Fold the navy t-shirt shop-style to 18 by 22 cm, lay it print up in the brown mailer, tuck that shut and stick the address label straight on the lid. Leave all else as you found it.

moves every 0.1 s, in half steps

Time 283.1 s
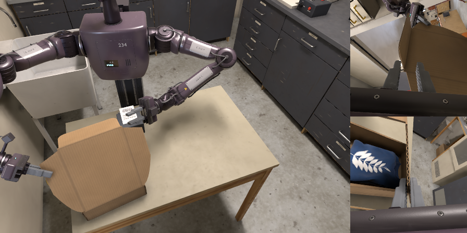C548 R394678349585553504538444427006e336629432 L452672406433478429514590459029e556654485

L520494512534510501504
L519496511532510502500
L519496508534506504500
L522496505535502505500
L522496503535500508500
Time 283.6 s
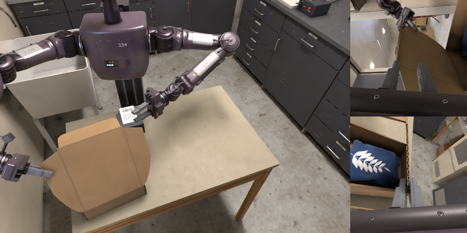C548 R394678349585553504538444427006e336629432 L458671408430499429508599490030e561646502

L524496499533498509500
L526496494533498509500
L526496494535498508500
L525496493535498508500
L521496491533496509500
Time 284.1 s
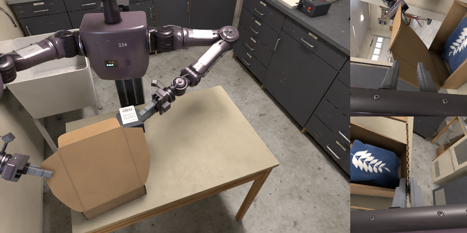C548 R394678349585553504538444427006e336629432 L465670406431516429499597523030e561643512

L517498489533496509500
L516500488533494509500
L512500486533490509503
L507500487532486508500
L507500487529482508500
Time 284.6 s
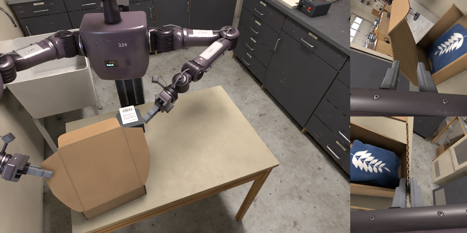C548 R394678349585553504538444427006e336629432 L468671402435531430487585551030e561642510

L509502485529480508500
L508502484529482508500
L505502483530482509500
L506502485530482509500
L506500485526482507500e493482459
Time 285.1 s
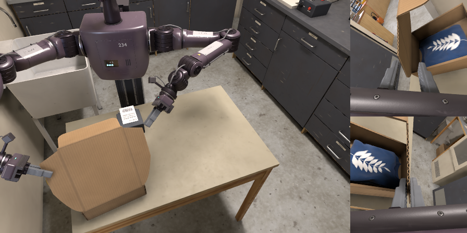C548 R394678349585553504538444427006e336629432 L471672397445546431470566568033e561640502

L504502486525484506500e496476463
L503500490519488505500e496482470
L502500496512492503500e496496475
L502500499
hold
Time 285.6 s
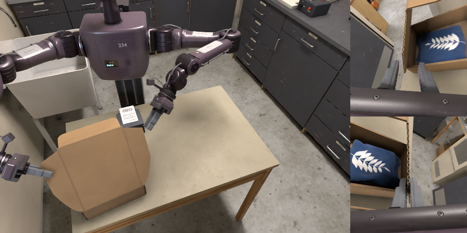C548 R394678349585553504538444427006e336629432 L471672394449553432462556573033e560637495

L500498503500500500500
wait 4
L497500502
hold
hold
hold
L498500497501500502500
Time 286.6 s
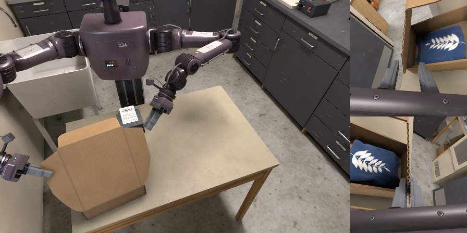C548 R394678349585553504538444427006e336629432 L471672394449553433462556573033e560637495

L497502490502500503496
L495506481504500505500
L491508476504500505489
L486510476502500503500
L485512478501500502491
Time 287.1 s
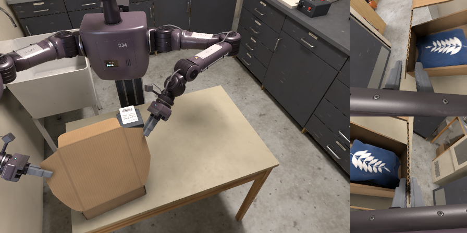C548 R394678349585553504538444427006e336629432 L468675388447554434460552575018e558637489

L486514483
L486512486e490492472
L490508490
L492504496
L496504501
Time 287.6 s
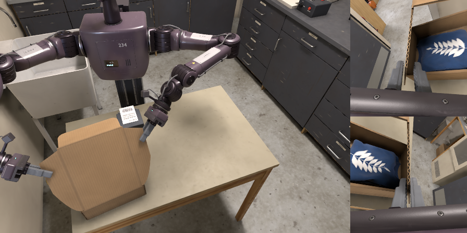C548 R394678349585553504538444427006e336629432 L465678385447553434460552575018e557636483

hold
L501498502
L501498502500500500491
hold
hold
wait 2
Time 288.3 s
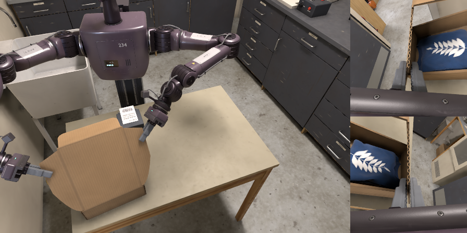C548 R394678349585553504538444427006e336629432 L465678384447553434460552575007e557636483

hold
hold
hold
R501500504505510496500 L498500504498490504500
R501502507507520492500 L497500505496482511500
R497502510508522491500 L496500508494482512500
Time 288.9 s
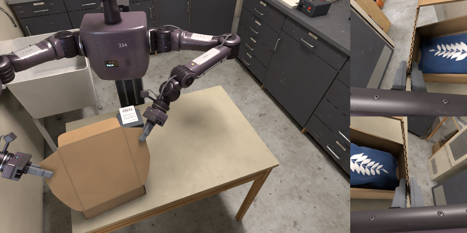C548 R394679350587550497529445421006e331632435 L465678385450550429451551570007e557637484

R496500508508522491500 L496500508496482511500
R498500507510522490500 L497502505496480511500
R499500506510522490500 L498502504496480511500
R501500507508522491500 L498502504496482511497
R501500507507522489500 L498504504496482511500
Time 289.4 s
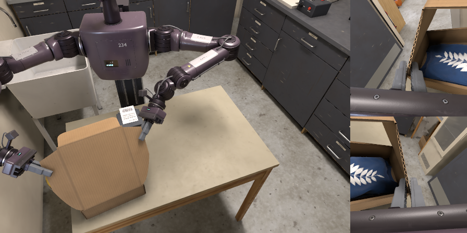C548 R393680351589543483507451413007e321640443 L464678386459542419434548558008e557639484

R501500507507520489500 L497502505496480511500
R501500507507518489500 L495502504496480511508
R502500512504520489500 L495502504496482511500
R501502517504522489500 L494504505496484511500
R501502520504522489500 L494504505495484509500
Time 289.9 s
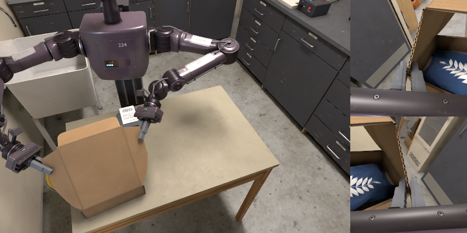C548 R393680354587536468485456411007e313647452 L463679387470535411421542544008e556642481

R501502520506522488500 L494504505495484509500
R502502519506524488500 L492502503494484512500e486508473
R503502520504524489500e481502533 L492502503494482512500
R503502520504522489500 L491502502496484511500
R505500519504522489500 L491502502496484511500
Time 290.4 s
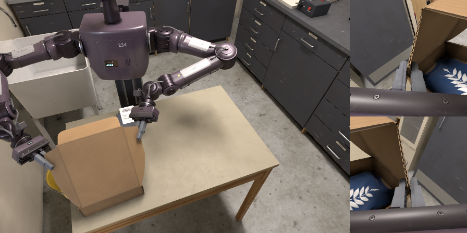C548 R392681358581530450462463415007e306649463 L461680388481529406411535529007e554644475

R506502521506522488500 L492502503495484509500
R506502521504520489500 L492502503495484509500
R507502515502512493500 L494502502
hold
L498502501500500500500
hold
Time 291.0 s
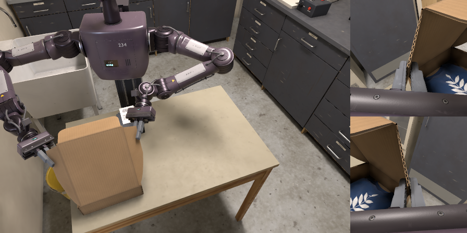C548 R392681361576526441449468420007e304648469 L460681388488525404407531520008e549645468

hold
R507500509502508496500 L495502504498494504500
R507500512505516493500 L492502503499486508500
R507502512505518491500 L488502504497484510500
R512502511504518489500 L487506506496484508500
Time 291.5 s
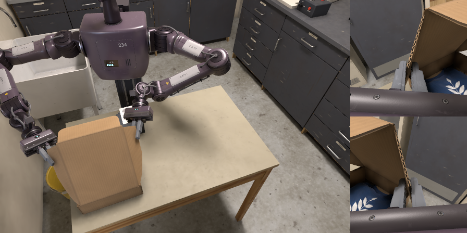C548 R392681362570524433438473426009e303648471 L459681389496524403404525510009e543640459

R513504513504518489500 L487506506496484508500
R516504513504518489500 L487506506496484508500
R518506513504518489500 L484508505496484508500
R521506514504518489500 L484508505496482508509
R524508517504518489500 L481510505496484508500e444494468
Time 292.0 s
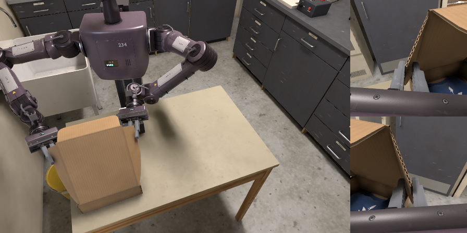C548 R392681363559521422424482438012e303648473 L458681389511521403402517493012e524625445

R525508519504518486500 L478510505496486508510e459510474
R528510519504518486504 L474512506e472518481
R528510516503518488500 L473512504499502498500e484518487
R527512514504516489500 L471510502500508497500e495518494
R530512515503518488500 L468510502502510496500e498522494
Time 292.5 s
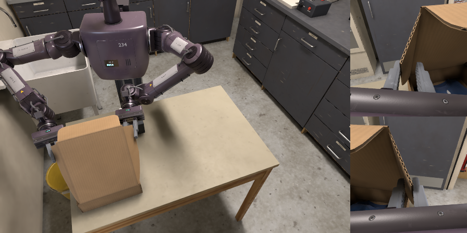C548 R393681364546520414413491451013e303650472 L456682389515520403402515488025e520626443

R530512515503518488500 L468510502502510496500
R531514516503516488500 L471510502502510496505
R526514513504516489500 L474512503503512495500
R522512511505514491500 L480506501502514493510
R523512513504514492500 L480506501502518493500
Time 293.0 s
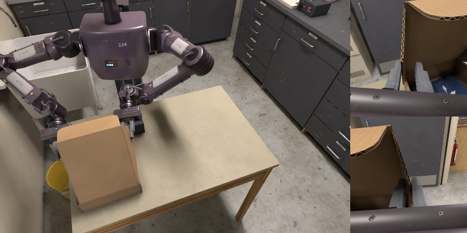C548 R395681366533518407406501467011e305654468 L452683390508521402402519496023e521629443

R523512513504512492500 L480506501502518493504
R522514511505514491500 L483506501504516492500
R514504504503516490500 L486504501504516492500
R511502507501512494500 L488502502501514494500
hold
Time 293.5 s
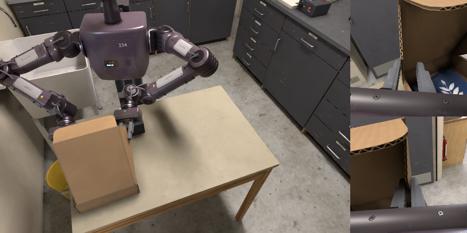C548 R398683367522518404403509479007e309659463 L449684389498522403403525508027e526631445

hold
hold
R500498503500500500500 L500500503500500500500
hold
L500500503
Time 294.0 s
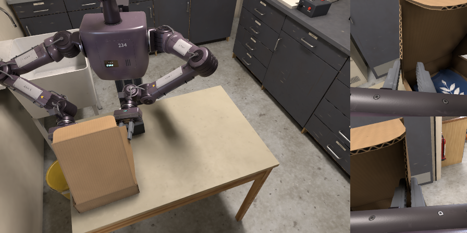C548 R397683367521518404402509480007e309659463 L449684389499522403403525507027e526631445

hold
hold
L492500503500506503503
R505500503498498504500 L489502506501510504505
L489504506501510502500
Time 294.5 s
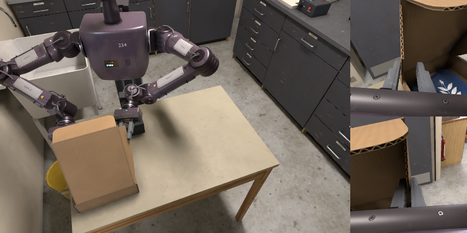C548 R397683368521518404402508480007e309659463 L448684390495523403403523510028e527631446

R508502504 L488504504500510497506
L488504504499508496500
R508502504 L487504503500508497500
L487506503500508497500
R508504504500496503500 L490506503500508497503
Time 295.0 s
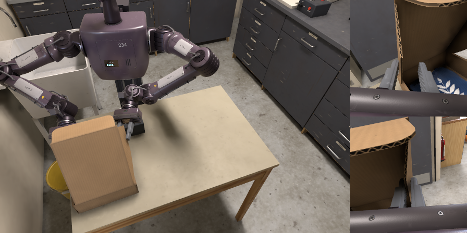C548 R398683368521517404402508480007e309660462 L446685390491522403404525515038e527631446

R507504505 L487506503501510494500
L487506503501510494500
R507504505501496502497 L486506501500510497500
R509506505 L484506502502510496500
L484508502502510496500
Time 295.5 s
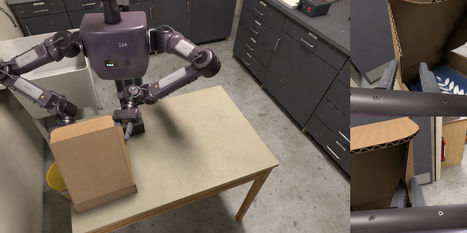C548 R397683367520517404402508481005e309660463 L445685390487523404406529520038e529634447

R511508507500494503508 L484508502500510497500
R518510513497488502500 L482512507498512494500
R517514515496490501500 L483516508498514491500
R510516515494492499500 L486520511497516490500
R508520517496492501500 L487522513497516490500
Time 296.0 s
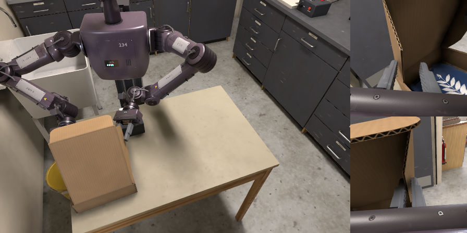C548 R397684369522513403403509479008e309661463 L444687391482520404410535525038e523626444

R508522517496492501500 L481522515497516490500e486524486
R507520515496494501500 L487520513497514490500e519578495
L498514507498508494500e528568503
L501506504e518532506
hold
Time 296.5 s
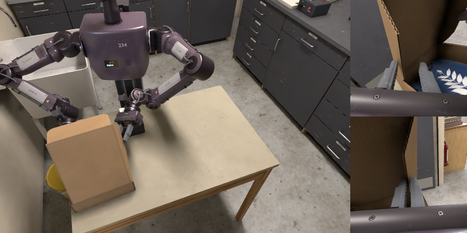C548 R397687371524511404403508477006e309663464 L443690392477520405413540529037e522634442

hold
R505500503
R502500503
R498500501501498502500
R493498498
R489494496503502500500
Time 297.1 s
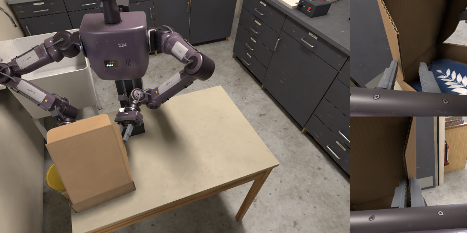C548 R396687370525512404403508476006e308662464 L443690392477520405413540529037e522634442

R491490495506502501500
R497488492506500501500
R498486491503500500500
R498486491504500502500
R499486493504500502500
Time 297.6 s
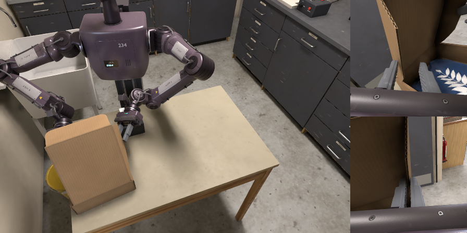C548 R394685368523516404403508478006e307658466 L443690392476519405413540530037e522634442

R501488494503498500500
R503492498503498500500
hold
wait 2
R501498502500500500494
hold
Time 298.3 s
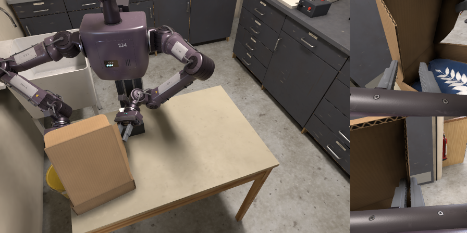C548 R394683366524519405403509478006e307657466 L442690392476519405414541530037e522634442

hold
hold
hold
hold
hold
hold
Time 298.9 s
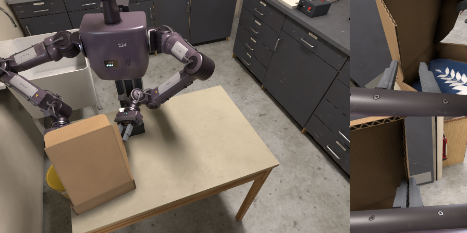C548 R394683366524518405403509478002e306657466 L443690392476519405414541530037e522634442

hold
hold
R505502506500500500500 L497498505503504510500e546530525
R506502508499498498500e502500496 L495496504509508518500
R510502510e503500495 L500494503507508512500e567536546
R513502510 L501494502
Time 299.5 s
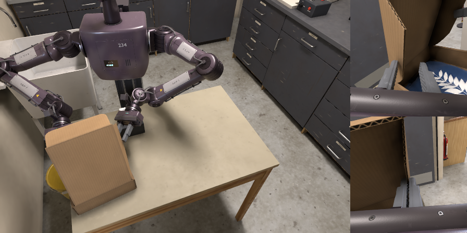C548 R395683367524518405403510477002e306657466 L442689392471521407412532535037e533640449

R510506510 L500498500e517520515
R507504509498498501500 L496496498500504497500e519516518
R509506508 L499496498e518514516
R512506508500498503500 L499494498499502498500e512514511
R512506511 L499496498498502497500e510518510
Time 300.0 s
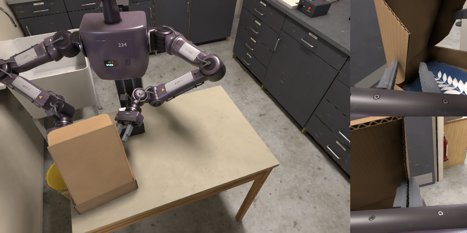C548 R396684368524516404403510478002e307658465 L442689391470522407413534536037e537644453

R512508511500498503500 L500496497e512514511
R513508510 L500494497500502497500e512504511
R513508510 L500494497500504497500
R513510510 L502494499
R512510511501498504500 L502496499499502498500
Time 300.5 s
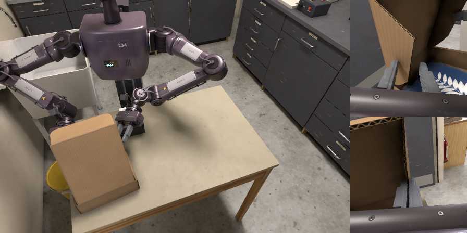C548 R397684369523514404403510478002e308660464 L442688390469523408414535537037e540645456

R510510510
hold
L500498500
hold
L498498501499502498500
R505508506501496502500 L497502505
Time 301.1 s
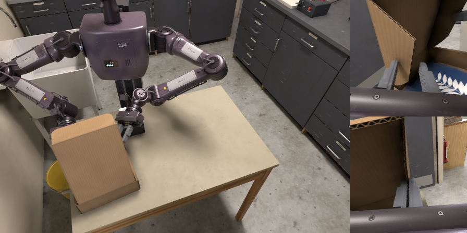C548 R397685370523514404403510478002e309661463 L442688390469523408415536538037e541645456

R502508509497496500500 L495506507498504497500
R500508510497494500500 L493508508496506495500
R503508510498494501500 L495510507497504492500e493508495
R503510510498496501500 L495510507497504492500e497518500
R502512512500496500500 L495510507497504492500e498520501
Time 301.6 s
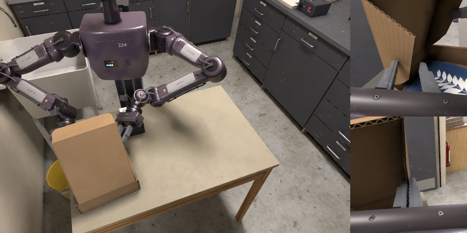C548 R396686371526509404404510475002e308662465 L441690391467522408418542540037e540647455

R502514512501494502500 L498510507497504492500e500518500
R503516513501494502500 L498512507497504492500e498514501
R503518513 L499512506497504492500e500516500
R504520512504496502500 L499512506497504492500e501514504
R504522512502496503500 L501512504497504490500e503512508
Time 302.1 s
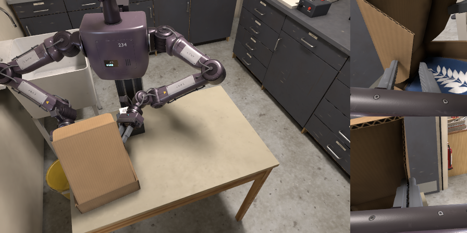C548 R395689373528504404404510473002e308663466 L441693393465522409423549541037e540652456

R506524513502496503500 L501512504497504490500e505514509
R506524511504496502500 L501512504497504490500e505514509
R506524511505494503500 L502514503497504490500e503512508
R506526511505494503500 L502514503495504491500e500506503
R506526511505496503500 L502512503497504492500
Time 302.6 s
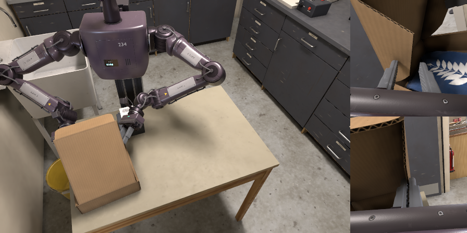C548 R395692374529501404405510471002e309664466 L442696394464522409429557542037e540655458

R506520508505498503500 L500506503498504494500
hold
hold
R507518505507496502500 L500504503500502497500
R505522509507494502500 L498508504499504496500
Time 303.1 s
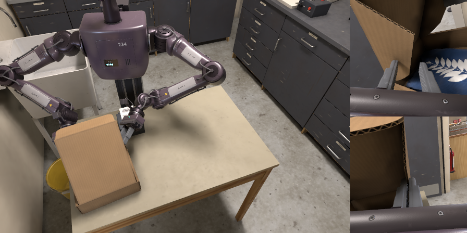C548 R395693375530500404405511471002e309665466 L442698394463523410432559543037e541655458

R505526509 L499512506498504494500
R505526509507496502500 L500512503498504491500e501508502
R505528509 L500514503497504490500e501516504
R505528509507496502500 L500514503494502489500e497520502
R505526509 L500512503494502489500
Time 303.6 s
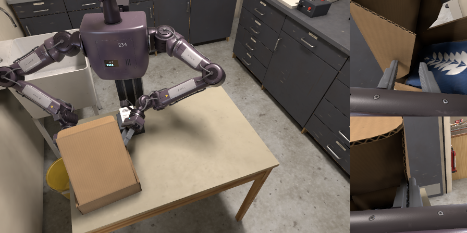C548 R394697377531499405405511469002e309667466 L442701395462523410438566543037e541658459

R505528509507496502500 L500512503496502488500
R503528508505494503500 L501514502496502488500
R503528508 L500514503494502489500e498512501
R503526508 L500512503494502489500e498518504
R506526508 L500512503494502489500e498518504
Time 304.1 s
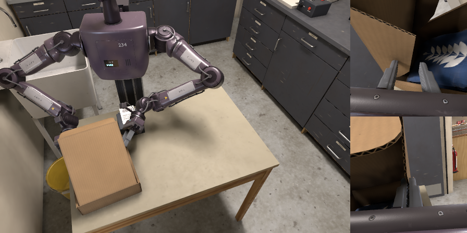C548 R394701378532497405406511468002e310668467 L442705396463523410446573541037e540662459

R506528508507496502500 L500514500494502489500e496514501
R505528506 L500514500495502491500
L500508500498500494500
hold
hold
hold
